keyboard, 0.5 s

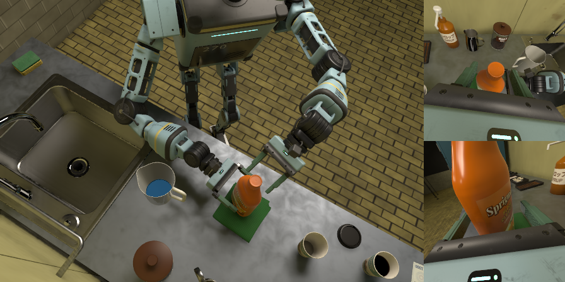R 192 1024 296, 77 11 -62, -63 0 -78, 110. L 206 861 296, -63 57 -53, -64 1 77, 70. Camera 1138, 7 90 43, 100 -8 0

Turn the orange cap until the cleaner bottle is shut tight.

R> a55 r27 w46 L> d25 r54 w21 z20
